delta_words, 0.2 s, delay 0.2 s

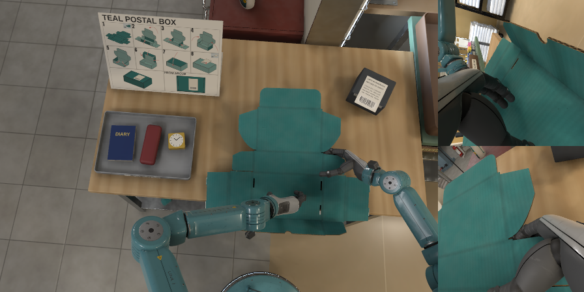R 338 1185 319, -93 36 -8, 13 51 85, 67, tips 15 6 124, 21 88 125, 4 88 125. L 209 1204 222, 5 85 53, -100 2 6, 67, tips 15 -6 124, 21 -88 125, 4 -88 125. Base. Camera 1249, 0 95 31, 100 0 0

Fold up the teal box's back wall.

R right 0 open 1t500500500i500500500m500501500 L left 4 down 32 away 20 tipaway 3 open 1t500499500i500500500
